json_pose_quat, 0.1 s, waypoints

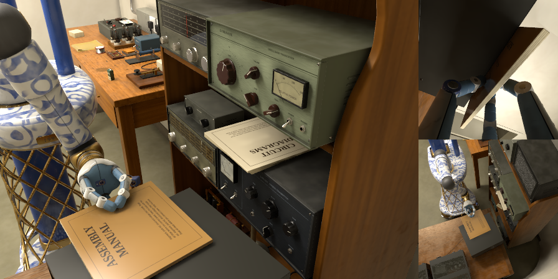R 573 102 149, 100 1 -2, 2 -1 100, 7, tips 0 -12 146, 8 8 144, -6 8 146. Camera 1143 2 608, -76 41 -50, 49 87 -3
{"arm": {"position": [0.573, 0.102, 0.149], "rotation": [0.490, 0.506, 0.506, 0.499], "gripper": 0.007, "thumb": [0.000, -0.012, 0.146], "index": [0.008, 0.008, 0.144], "middle": [-0.006, 0.008, 0.146]}}

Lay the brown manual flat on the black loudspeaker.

{"arm": {"position": [0.573, 0.102, 0.148], "rotation": [0.485, 0.510, 0.512, 0.493], "gripper": 0.006, "thumb": [0.000, -0.014, 0.145], "middle": [-0.006, 0.008, 0.145]}}
